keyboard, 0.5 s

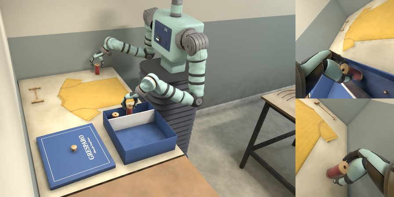R -300 851 1687, -1 100 -1, -100 -1 -4, 53, tips 12 6 105, 18 72 106, 3 72 105. L -32 815 1141, -1 100 0, 100 1 -2, 28, tips 13 -19 105, 18 -59 105, 4 -61 105. Base. Camera 923, 5 55 83, 100 -8 0

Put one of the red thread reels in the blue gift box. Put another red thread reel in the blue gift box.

R> r1 L> f1 s1 x16
